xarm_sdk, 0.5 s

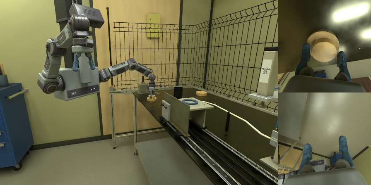R 450 -239 1241, 0 0 -100, 0 -100 0, 72. L 301 598 900, 0 0 -100, 34 -94 0, 72. Base. Camera 1022 -633 1294, -56 79 -25, 82 58 -1
right.set_servo_cartesian([450.1, -238.6, 1241.3, 180.0, 0.0, 0.0])
right.set_gripper_position(850)
left.set_servo_cartesian([301.3, 598.3, 899.7, 179.8, 0.1, 19.9])
left.set_gripper_position(850)
base.move(0.0, 0.0, 0.0)

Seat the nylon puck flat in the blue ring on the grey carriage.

left.set_servo_cartesian([300.9, 598.5, 897.9, 179.8, 0.0, 19.9])
left.set_gripper_position(378)
base.move(0.1, -0.1, 0.0)
